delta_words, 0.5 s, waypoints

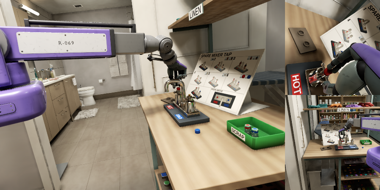R 150 164 858, 0 100 0, 62 0 78, 27, tips 15 27 122, 23 69 123, 7 69 124, -9 31 78, -18 32 70. Base. Camera 304, -3 22 97, 99 13 0

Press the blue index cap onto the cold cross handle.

R up 7 tipaway 0 close 1t500500500i501499500m500499499r500499499l500500500 B500500500
